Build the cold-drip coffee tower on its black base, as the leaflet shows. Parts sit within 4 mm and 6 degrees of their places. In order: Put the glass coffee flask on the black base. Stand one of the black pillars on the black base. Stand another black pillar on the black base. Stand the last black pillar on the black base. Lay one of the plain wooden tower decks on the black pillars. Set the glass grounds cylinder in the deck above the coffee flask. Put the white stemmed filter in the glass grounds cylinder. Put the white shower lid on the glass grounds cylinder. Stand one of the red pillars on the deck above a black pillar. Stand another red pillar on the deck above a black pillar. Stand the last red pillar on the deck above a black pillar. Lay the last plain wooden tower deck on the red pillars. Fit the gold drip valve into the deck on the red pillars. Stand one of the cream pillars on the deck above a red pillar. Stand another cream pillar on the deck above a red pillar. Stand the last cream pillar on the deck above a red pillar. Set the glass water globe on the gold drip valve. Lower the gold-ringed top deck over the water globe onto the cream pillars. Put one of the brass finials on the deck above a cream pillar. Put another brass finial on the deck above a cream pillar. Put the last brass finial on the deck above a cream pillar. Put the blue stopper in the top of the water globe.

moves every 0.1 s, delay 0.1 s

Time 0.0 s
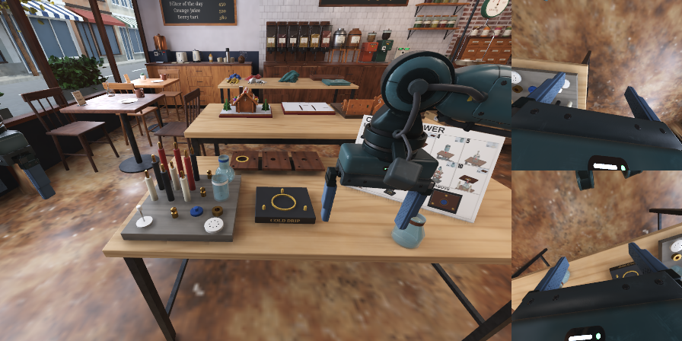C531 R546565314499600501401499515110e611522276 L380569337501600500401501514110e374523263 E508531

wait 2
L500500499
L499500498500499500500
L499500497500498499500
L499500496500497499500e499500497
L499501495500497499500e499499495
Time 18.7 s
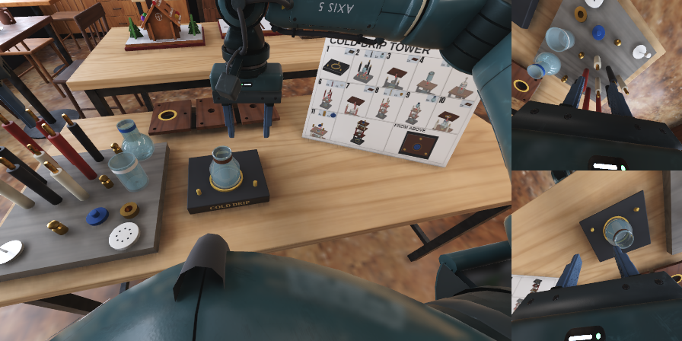C549 R500568332500600500400500502058e572520319 L397558323501600499423500436042e374518251 E489549

R551496492 L490512548501488501500
R551498492 L491514547501490501500
R551500492 L491515544501492501500e525503536
R550501492 L493514535501494500500e523502531
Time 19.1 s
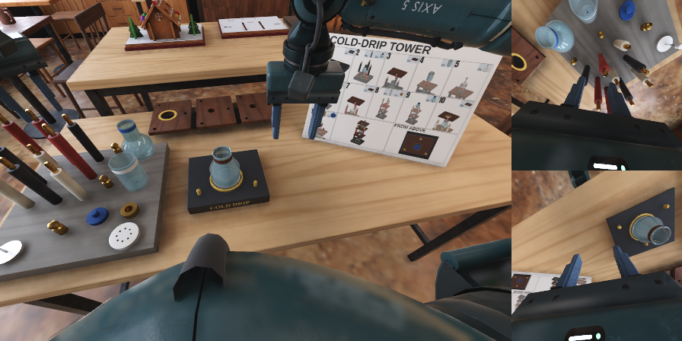C549 R522567328500600501400500502058e592520311 L393564343500600499435500424042e383518268 E489549

R550501492 L495511525e518503522
R550501492 L497506513e509504512
R551502493 L499501504501499501500
R551501493499500500500
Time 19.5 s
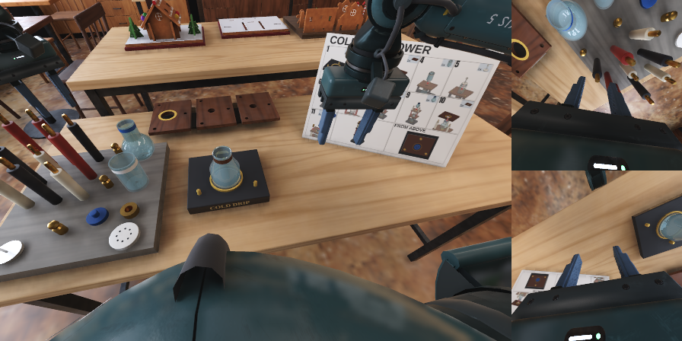C549 R544567325500600501400500502058e611525298 L391568352501600500438500422042e391520277 E489549

R551501492 L500500500500500500500
R550501492
R547500493
R538497494
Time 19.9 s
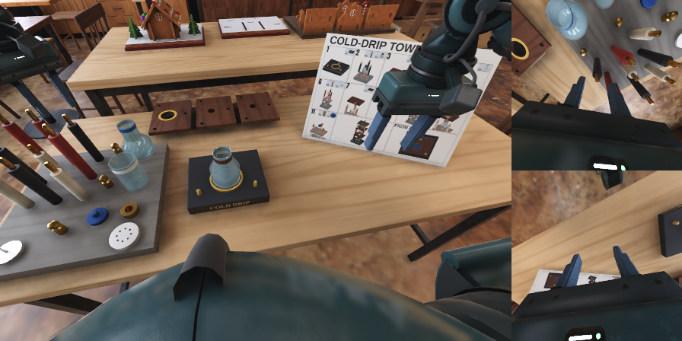C549 R566568321499600500400499502058e624531281 L391568352500600500438500421042e390520277 E489549

R527497496
R514498498
R505499500
hold
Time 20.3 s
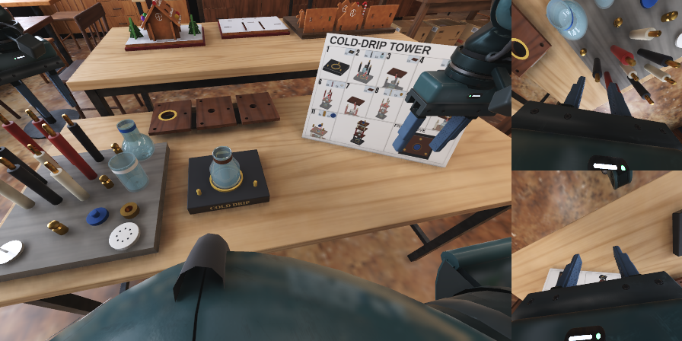C549 R576567320500600500400500502058e629535272 L391568352500600500438500421042e390520277 E489549

hold
L500510499
L500521499
L499530499
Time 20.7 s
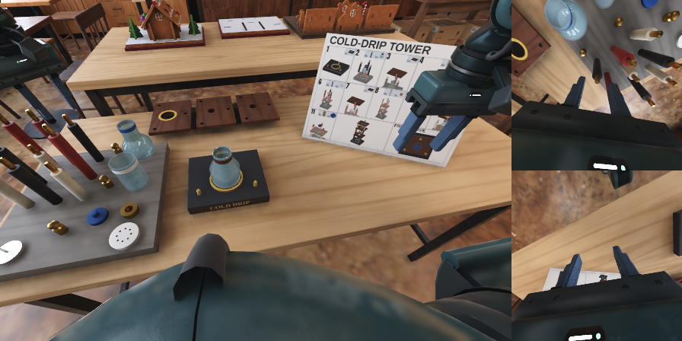C549 R576567320500600500400500502058e629534272 L391571352500600500438500421042e390521277 E489549

L500532500
L500527500
L500519500
L500510500
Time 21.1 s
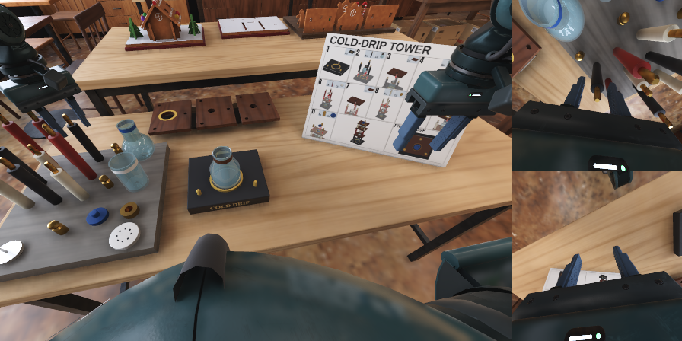C549 R576567320500600500400500502058e629534272 L391583352500600500438500421042e388526277 E489549

hold
hold
L500499500500500500475
hold
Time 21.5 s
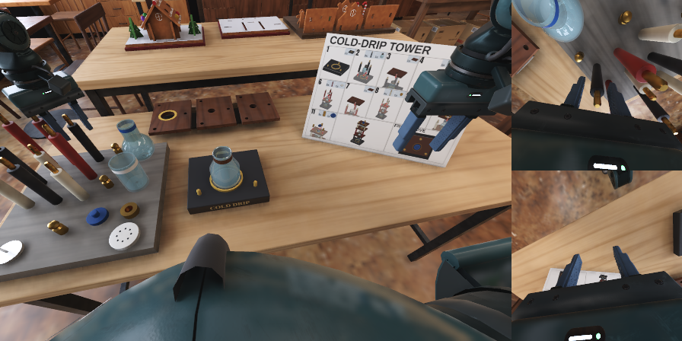C549 R576567320500600500400500502058e629534272 L391584352500600500438500421041e388528277 E489549

L500500500
hold
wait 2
L500498500
L500489500
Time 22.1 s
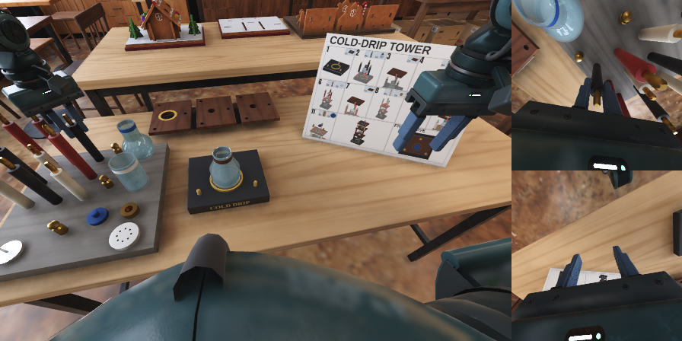C549 R576567320500600500400500502058e629534272 L391584352500600500438500421021e388527277 E489549

L502478499
L511467493e499481494
L521461487
L531462482
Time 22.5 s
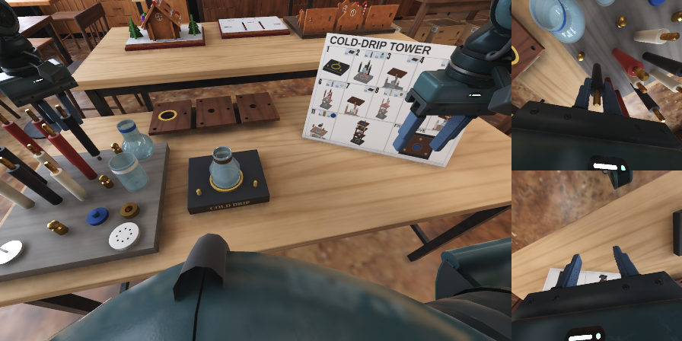C549 R576567320500600500400500502058e629534272 L393576351500600500438500421021e388523276 E489549

L538468479
L542474478
L545477478
L548481480e505485497
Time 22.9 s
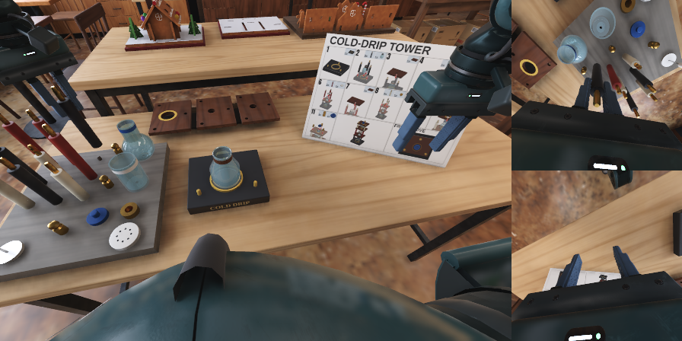C549 R576567320500600500400500502058e629535272 L408562342500600500438500421021e386516271 E489549

L550483481e508484500
L551486483e511486505
L551488484e514488509
L553490487e517488511
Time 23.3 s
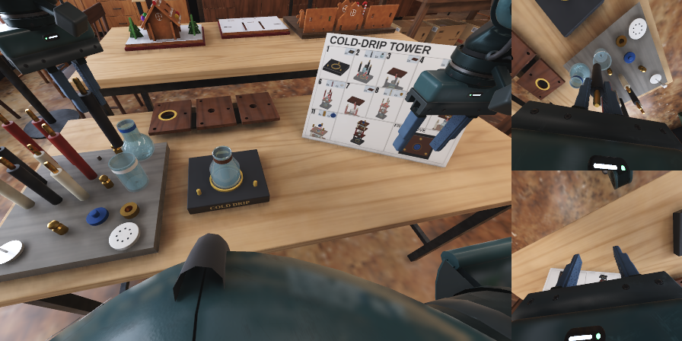C549 R576567320500600500400500502058e629534272 L429554334500600500438500421021e389510271 E489549

L554492489e521488514
L554494491e525489516
L554497493e528490517
L555499496e532491518
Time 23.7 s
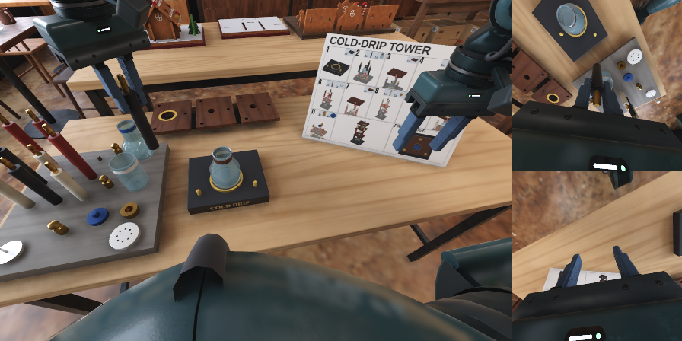C549 R576567320500600500400500502058e629534272 L451551329499600500438499421021e398505277 E489549

L555502498
L554506500
L553511502
L551518504501500499500
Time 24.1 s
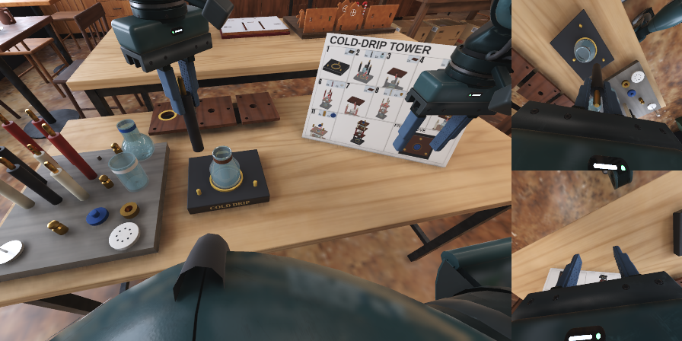C549 R576567320500600500400500502058e629534272 L475552327499600499438499421021e414502285 E489549

L547525506e538507516
L538535506e532511514
L528541504
L515538502
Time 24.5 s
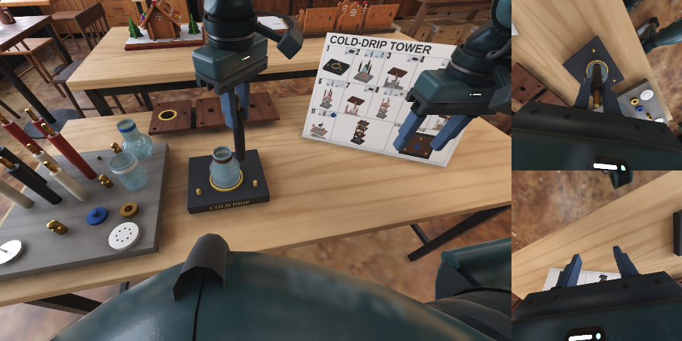C549 R576567320500600500400500502058e629534272 L495562329500600500438500421021e429505293 E489549

L505530501
L500516500
L500505500
hold
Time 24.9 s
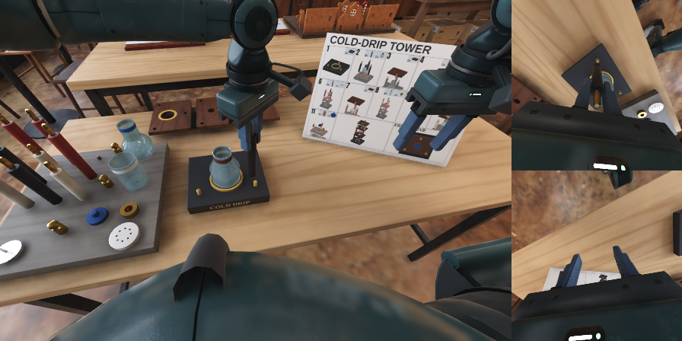C549 R576567320500600500400500502058e629534272 L499575330500600500438500421021e433511296 E489549

hold
hold
L503503497
L507507494
L506510495
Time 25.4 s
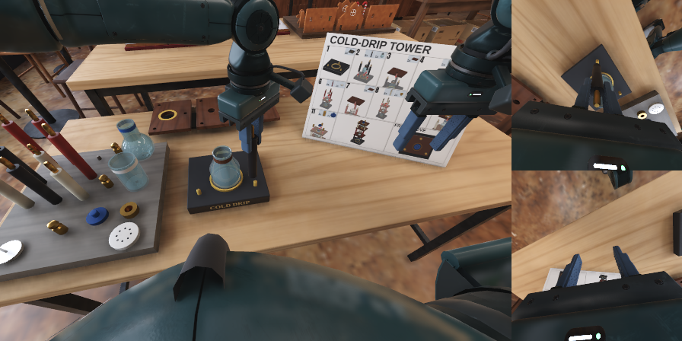C549 R576567320500600500400500502058e629534272 L500576329500600500438500421021e433511296 E489549

L502511499
L500512500
L500513500
L500513500
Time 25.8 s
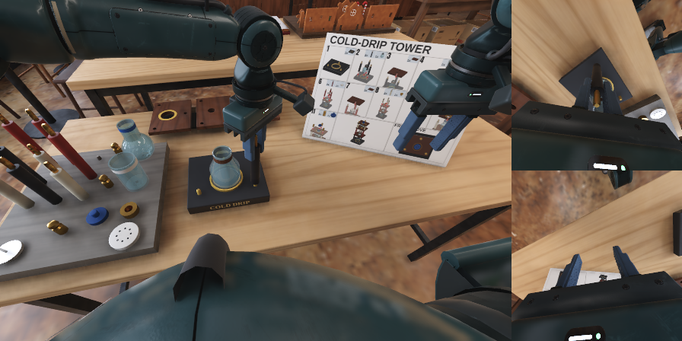C549 R576567320500600500400500502058e629534272 L501581328500600500438500421021e434513297 E489549

L500511500
L500507500
hold
hold
L500500500
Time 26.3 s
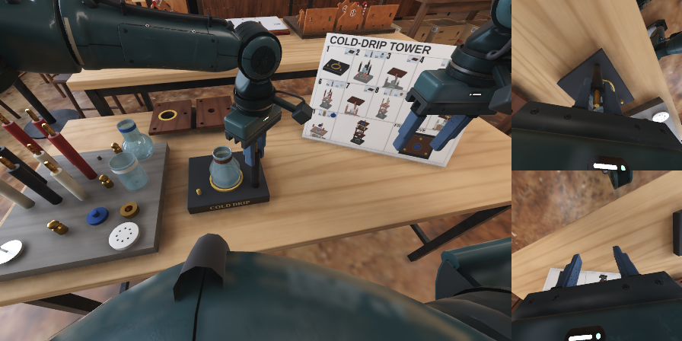C549 R576567320500600500400500502058e629534272 L501584328500600500438500421021e434516298 E489549

hold
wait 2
L500500500500500500515
hold
hold
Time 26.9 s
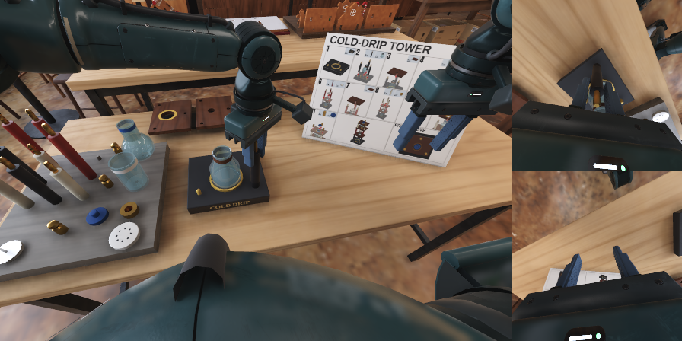C549 R576567320500600500400500502058e629534272 L501584328500600500438500421032e434516297 E489549

hold
hold
L500494500
L500486500
